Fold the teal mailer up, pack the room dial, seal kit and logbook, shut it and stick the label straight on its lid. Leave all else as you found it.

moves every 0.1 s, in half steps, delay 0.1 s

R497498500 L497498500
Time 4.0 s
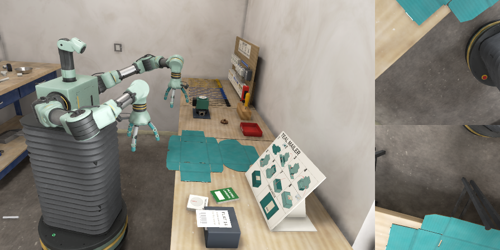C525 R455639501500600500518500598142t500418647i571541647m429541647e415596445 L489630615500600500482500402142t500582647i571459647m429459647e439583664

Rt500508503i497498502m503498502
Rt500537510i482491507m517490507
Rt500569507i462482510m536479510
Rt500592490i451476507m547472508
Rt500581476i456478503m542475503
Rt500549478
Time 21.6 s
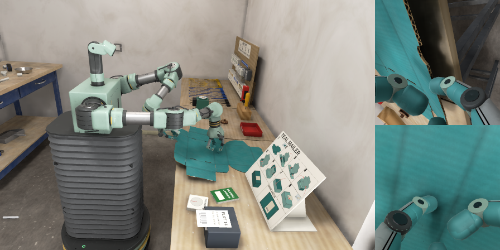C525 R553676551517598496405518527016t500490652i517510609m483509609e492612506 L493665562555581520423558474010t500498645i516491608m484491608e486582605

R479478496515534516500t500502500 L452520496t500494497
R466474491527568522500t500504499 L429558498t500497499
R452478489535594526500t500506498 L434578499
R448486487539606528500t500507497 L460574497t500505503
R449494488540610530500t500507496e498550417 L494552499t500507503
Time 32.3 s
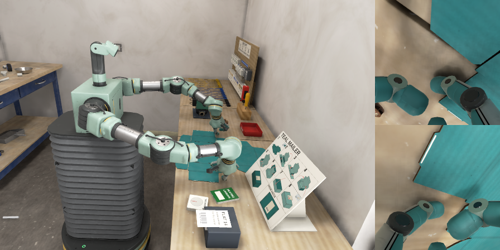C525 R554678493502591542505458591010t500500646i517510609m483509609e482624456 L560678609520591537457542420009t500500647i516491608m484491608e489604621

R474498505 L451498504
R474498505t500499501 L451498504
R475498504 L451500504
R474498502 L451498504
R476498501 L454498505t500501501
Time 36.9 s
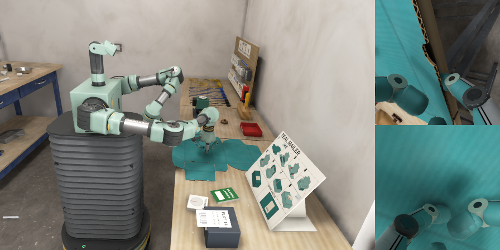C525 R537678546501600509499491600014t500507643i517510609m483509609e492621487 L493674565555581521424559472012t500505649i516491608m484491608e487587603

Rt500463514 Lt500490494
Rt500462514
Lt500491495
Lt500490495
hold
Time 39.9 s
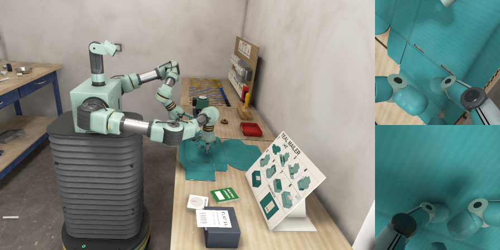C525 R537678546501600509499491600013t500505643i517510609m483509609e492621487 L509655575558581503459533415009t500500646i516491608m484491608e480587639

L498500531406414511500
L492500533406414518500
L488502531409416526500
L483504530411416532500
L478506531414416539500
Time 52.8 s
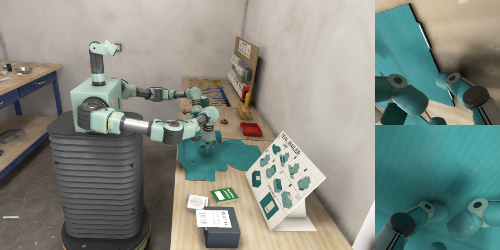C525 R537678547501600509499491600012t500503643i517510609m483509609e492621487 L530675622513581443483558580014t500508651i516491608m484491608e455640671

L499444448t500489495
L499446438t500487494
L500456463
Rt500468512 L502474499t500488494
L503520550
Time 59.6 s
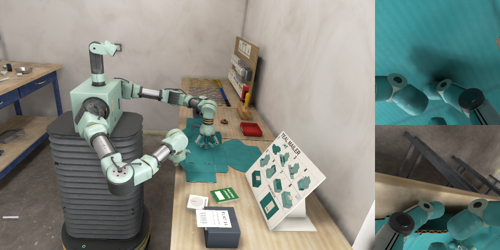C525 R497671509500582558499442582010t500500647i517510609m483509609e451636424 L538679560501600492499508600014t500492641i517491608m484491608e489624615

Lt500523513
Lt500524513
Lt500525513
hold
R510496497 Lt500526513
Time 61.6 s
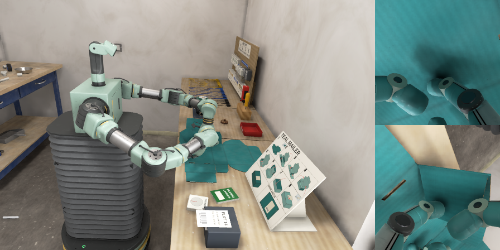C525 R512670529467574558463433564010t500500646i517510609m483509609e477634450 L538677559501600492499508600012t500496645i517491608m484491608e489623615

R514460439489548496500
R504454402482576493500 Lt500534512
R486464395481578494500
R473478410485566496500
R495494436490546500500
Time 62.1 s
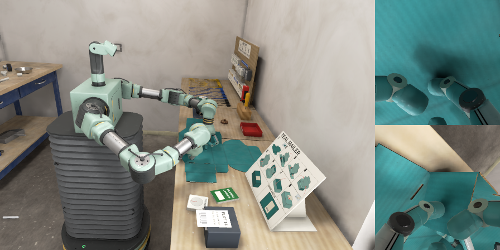C525 R513664515491580559488440579010t500500646i517510609m483509609e468632438 L538677559501600492499508600011t500497644i517491608m484491608e489623615

R540510457496530501500
R584520469498520501500
R609524476500516500500
R616524475500516500500
R616522475502516499500
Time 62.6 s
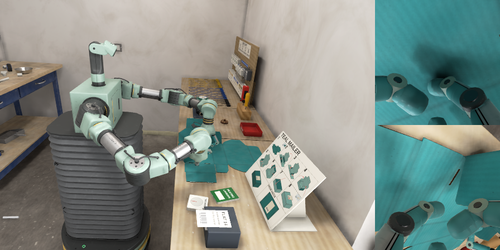C525 R525667505503582558505442581010t500500646i517510609m483509609e465632434 L538678559501600492499508600011t500497644i517491608m484491608e489623615

R615524474502516499500
R612528476502516499500
R602530479499516498500 Lt500533512
R585528484499512498500
R560528490499510498500
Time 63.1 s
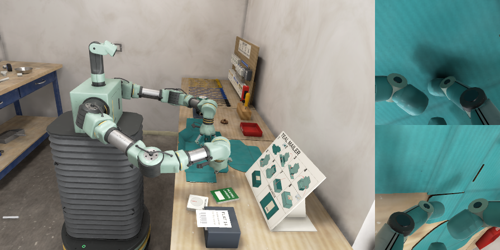C525 R549673500509581558514441580010t500500646i517510609m483509609e475631446 L538678559501600492499508600011t500497644i517491608m484491608e489623615

R532532499 Lt500533513
R512528506
R503520510
R502508516
R500502520 Lt500534513
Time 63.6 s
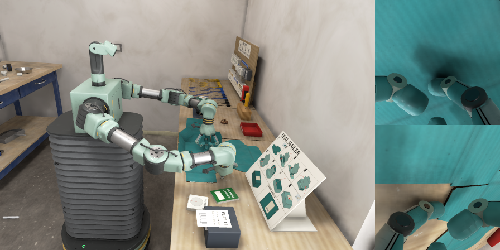C525 R555678500512581558516441579010t500501646i517510609m483509609e479632452 L538678559501600492499508600011t500497644i517491608m484491608e489623615

R498500521
R498500517t500499501
R498498514 Lt500534513
R498492514
R498484514
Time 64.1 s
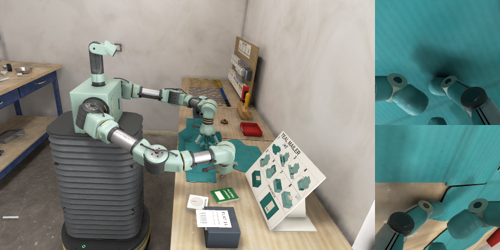C525 R555678501512581557516441579010t500499647i517510609m483509609e479632453 L538677559501600492499508600010t500498644i517491608m484491608e489623615

R496476515 Lt500534512
R498468517
R497460520t500505497
R499458526t500507496
R498460531t500508496
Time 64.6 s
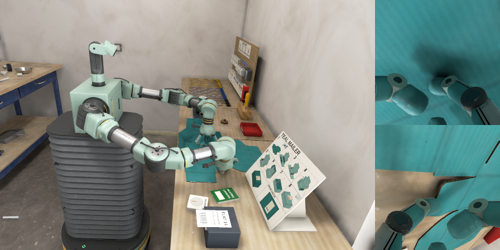C525 R555672502512581557516442580013t500495649i517510609m483509609e479630452 L538677559501600492499508600010t500498644i517491608m484491608e489623615

R499464518t500504498
R499468488t500499500
R499490466t500498501
R501522452 Lt500535513
R500550460
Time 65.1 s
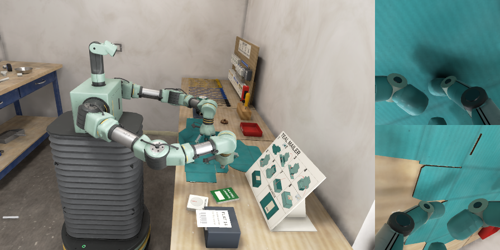C525 R554667502512581558516441579010t500500646i517510609m483509609e480626452 L538678559501600492499508600010t500498644i517491608m484491608e489623615

R499568476 Lt500535513
R499560498
R501540514
R500518527 Lt500536513
R500504533
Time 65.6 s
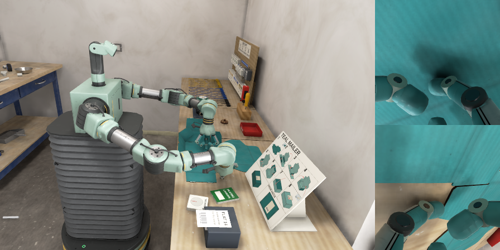C525 R555678499512581558516441579010t500500646i517510609m483509609e479631452 L538678559501600492499508600010t500498644i517491608m484491608e489623615

R498500531
R498500521 Lt500535513
hold
hold
Lt500533512
R498504517
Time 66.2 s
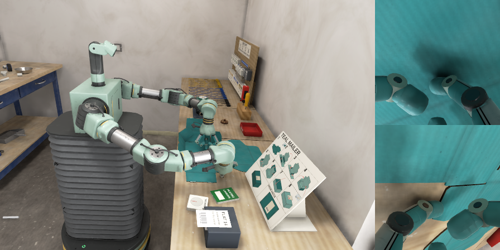C525 R555678501513581557516442580010t500499647i517510609m483509609e479632453 L538677559501600492499508600010t500499645i517491608m484491608e489623615

R498502517t500502500
R498498517501498502500
R500492517 Lt500532512
R499484518t500503499
R499474518t500504498
R498466521
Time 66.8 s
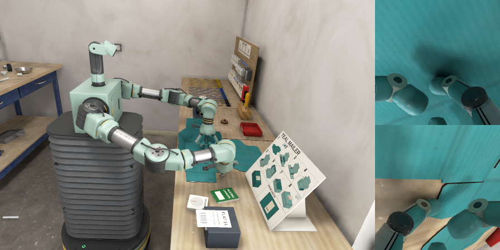C525 R555676502512581557516442580013t500495650i517510609m483509609e479631453 L538677559501600492499508600010t500499645i517491608m484491608e489623615

R498462524
R497462530t500509496 Lt500531512
R497464530t500510495
R497466512t500511494
R497478490t500510494 L496534508t500530512
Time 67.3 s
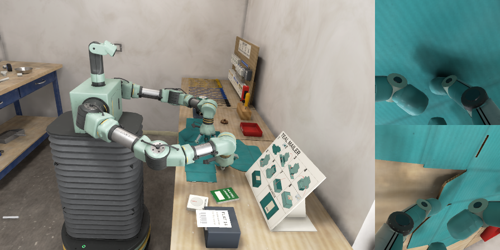C525 R555668504512581557516442580011t500498648i517510609m483509609e480627453 L538677559501600492499508600010t500499645i517491608m484491608e489623615

R499506466t500506496
R502534449t500499501
R500560463t500495503
R501566484
R500552507
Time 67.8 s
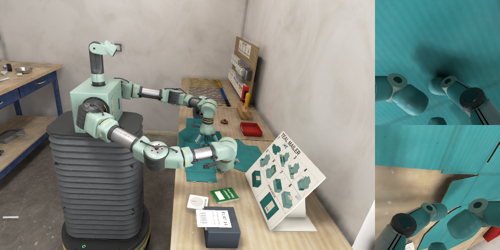C525 R555673498511581558516441579011t500502646i517510609m483509609e479628452 L538677559501600492499508600010t500498645i517491608m484491608e489623615

R501528522
R500510530
R500500533
R499500526
R499500516t500499501
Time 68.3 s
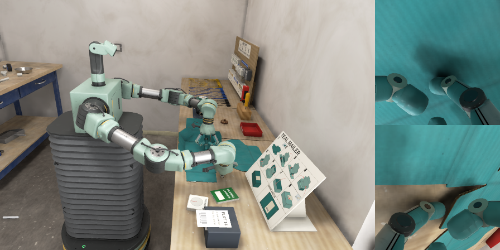C525 R555678502511581558516441579010t500501646i517510609m483509609e479632453 L538677559501600492499508600010t500498645i517491608m484491608e489623615

Rt500498501
hold
hold
R500488517
R501476532500498500500t500498501 Lt500530511
R501456544
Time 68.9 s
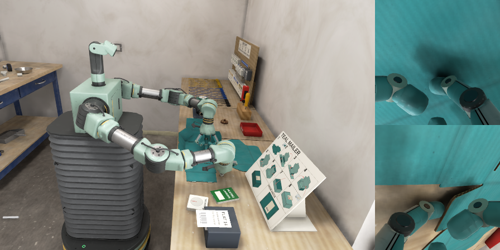C525 R555678504511581558516441579010t500500647i517510609m483509609e480632454 L538677559501600492499508600010t500499645i517491608m484491608e489623615

R499444546
R500440553t500501499e516478521
R498446561t500502499e516486528
R497462572
R497478580t500503498
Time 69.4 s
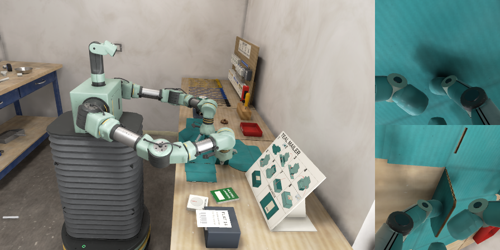C525 R555667515511581558515441579011t500498648i517510609m483509609e482628457 L538677559501600492499508600010t500499645i517491608m484491608e489623615

R498500581t500503498
R499516578t500503498 Lt500529511
R498536571
R499542556
R499510506t500501500
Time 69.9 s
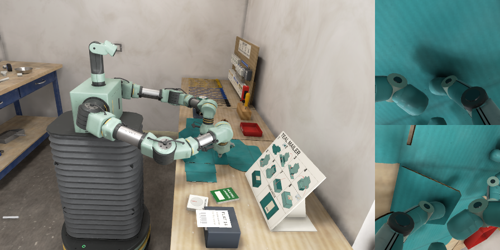C525 R554669531511581558515441579010t500501646i517510609m483509609e485630465 L538677559501600492499508600010t500499644i517491608m484491608e489623615

R501472452
R502462403t500500501
R498480381t500499501
R483498380500494500500t500498501 Lt500529512
R466502388500490500500
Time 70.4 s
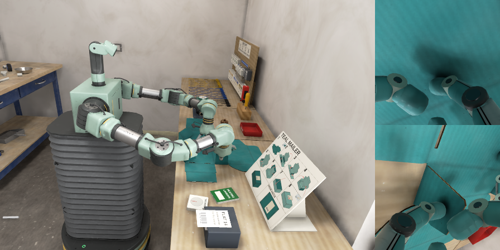C525 R554666517511581558515441579011t500501646i517510609m483509609e483628460 L538677559501600492499508600010t500499644i517491608m484491608e489623615

R450504397500486500500
R443506400498484501500
R441512402498484501500
R441518404498484501500
R440526410500484500500
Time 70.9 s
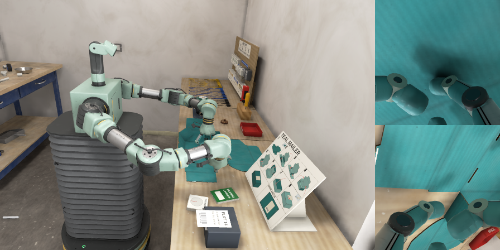C525 R544668495505581558507441581010t500500647i517510609m483509609e474628444 L538677559501600492499508600010t500499644i517491608m484491608e489623615

R442530416501484502500
R448530431501486502500
R458530447500490500500
R474532472498494501500 Lt500528512
R488532491
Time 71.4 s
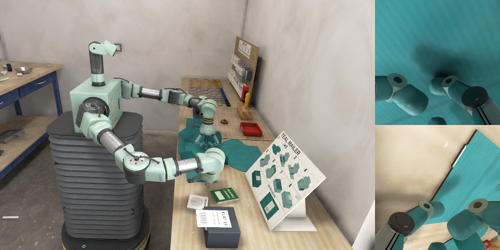C525 R532674479500581559499441581010t500500647i517510609m483509609e464629433 L538677559501600492499508600010t500499644i517491608m484491608e489623615

R498526507
R500514513
R499504518 Lt500527512
R500502523
R501502524
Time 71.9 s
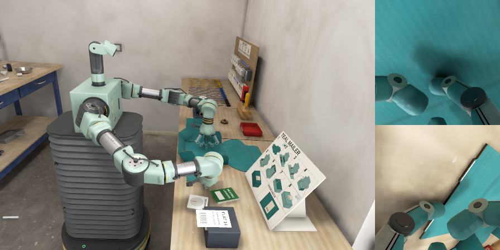C525 R531678480499581559498441581010t500501646i517510609m483509609e463631432 L538677559501600492499508600010t500498645i517491608m484491608e489623615

R501500522
R501496522 Lt500529511
R500490520 Lt500529511
R500480520 Lt500529511
R500468523
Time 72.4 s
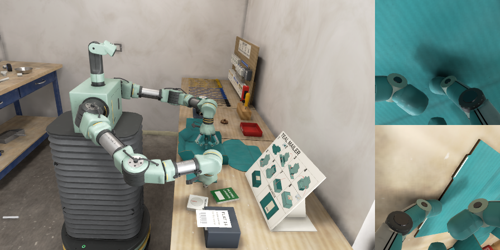C525 R531677482499581558499442581012t500496648i517510609m483509609e464631432 L538677559501600492499508600010t500499646i517491608m484491608e489623615

R500456527 Lt500530511
R499448536 Lt500529510
R500446550t500512495
R499446558t500514494
R500452537t500516493 Lt500528510
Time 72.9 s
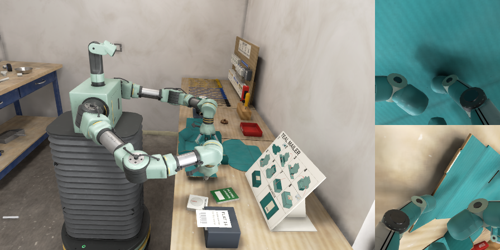C525 R531668485500582557499443582016t500490651i517510609m483509609e465627433 L538677559501600492499508600010t500501647i517491608m484491608e489623615

R501468502t500513494 Lt500525509
R502518453t500509495 Lt500524509
R503560418t500499500 Lt500524510
R500588430t500496502 Lt500524510
R501584464
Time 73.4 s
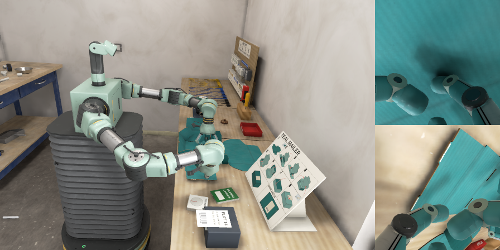C525 R532669481499581558499442581013t500505644i517510609m483509609e465626432 L538677560501600492499508600009t500501646i517491608m484491608e489623615

R500556500
R501528522 Lt500522509
R500510530
R500502533 Lt500522509
R499500526t500499501 Lt500521509
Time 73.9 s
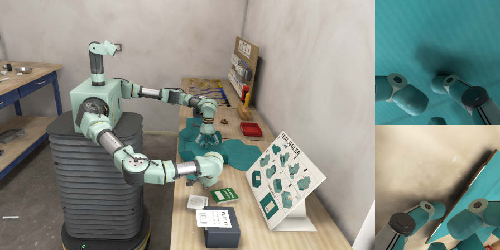C525 R531678481499581559498441581010t500501646i517510609m483509609e463631432 L538677560501600493499507600009t500501646i517491608m484491608e489623615

R499500516500500500500t500498501
hold
Rt500498501 Lt500520509
hold
Lt500519509
R501490512t500497501
R500472527 Lt500518509
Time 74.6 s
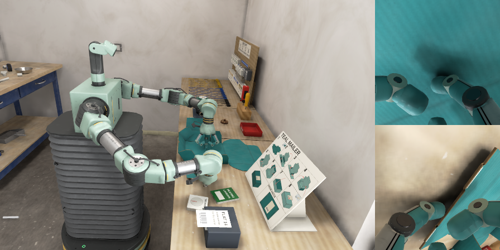C525 R531678483499581559498441581010t500501646i517510609m483509609e464632433 L538677560501600493499507600009t500500646i517491608m484491608e489623615

R500448543
R501428544t500501500
R500418547 Lt500518509
R500418553t500503499
R499424566
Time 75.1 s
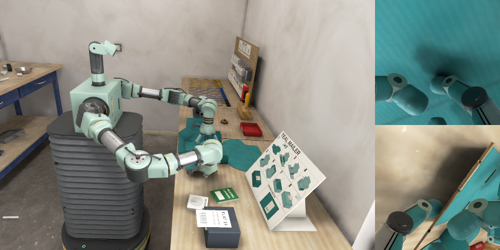C525 R531668490499581558498441581011t500498648i517510609m483509609e466628434 L538677560501600493499507600009t500499645i517491608m484491608e489623615

R499434578t500503498
R499448588t500503498
R499462596 Lt500518509
R498476601
R498492607t500502499
